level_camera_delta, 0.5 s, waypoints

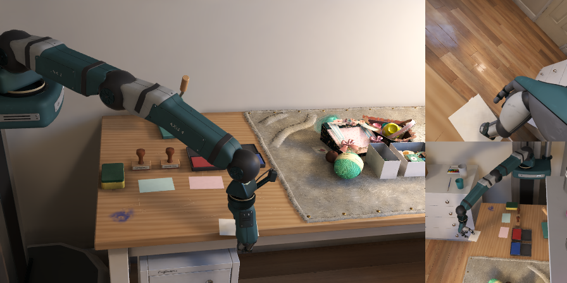R 115 780 909, -9 81 57, 18 58 -79, 33, tips 15 12 125, 15 75 126, 6 44 74. Camera 1543, 3 49 87, 100 -5 0

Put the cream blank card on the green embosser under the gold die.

R497497518500497501489t500509500i500494499m500500500
